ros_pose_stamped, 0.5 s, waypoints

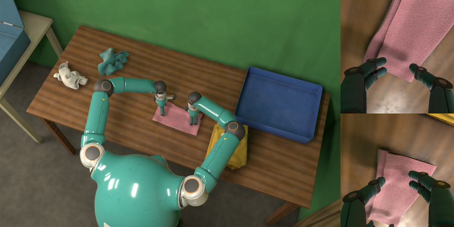R 533 -82 60, 4 3 -100, -93 -36 -5, 48, tips 0 -33 146, 12 31 147, -12 32 147. L 530 98 58, -1 -2 -100, -93 -36 2, 47, tips 0 34 145, 12 -30 147, -12 -29 146. Base. Camera -292 -304 1775, 42 18 -89, 34 -94 -3
right_pose: {position: {x: 0.5334, y: -0.0819, z: 0.0601}, orientation: {x: -0.825, y: 0.565, z: -0.007, w: 0.024}}
right_gripper: {position: 0.0481}
right_thumb: {thumb_x: 0.0000, thumb_y: -0.0334, thumb_z: 0.1459}
right_index: {index_x: 0.0115, index_y: 0.0311, index_z: 0.1469}
right_middle: {middle_x: -0.0115, middle_y: 0.0324, middle_z: 0.1468}
left_pose: {position: {x: 0.5296, y: 0.0981, z: 0.0582}, orientation: {x: 0.825, y: -0.565, z: 0.003, w: 0.012}}
left_gripper: {position: 0.0466}
left_thumb: {thumb_x: 0.0000, thumb_y: 0.0339, thumb_z: 0.1454}
left_index: {index_x: 0.0115, index_y: -0.0301, index_z: 0.1466}
left_middle: {middle_x: -0.0115, middle_y: -0.0295, middle_z: 0.1464}
base: {forward: 0.0000, left: 0.0000, turn_left: 0.000}

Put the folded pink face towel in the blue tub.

right_pose: {position: {x: 0.5330, y: -0.0865, z: 0.0619}, orientation: {x: -0.867, y: 0.497, z: -0.005, w: 0.035}}
right_gripper: {position: 0.0391}
right_thumb: {thumb_x: 0.0000, thumb_y: -0.0289, thumb_z: 0.1460}
right_index: {index_x: 0.0115, index_y: 0.0282, index_z: 0.1471}
right_middle: {middle_x: -0.0115, middle_y: 0.0280, middle_z: 0.1470}
left_pose: {position: {x: 0.5303, y: 0.1019, z: 0.0599}, orientation: {x: 0.868, y: -0.496, z: 0.004, w: 0.020}}
left_gripper: {position: 0.0326}
left_thumb: {thumb_x: 0.0000, thumb_y: 0.0224, thumb_z: 0.1441}
left_index: {index_x: 0.0115, index_y: -0.0219, index_z: 0.1455}
left_middle: {middle_x: -0.0115, middle_y: -0.0214, middle_z: 0.1452}
base: {forward: 0.0000, left: 0.0001, turn_left: 0.000}
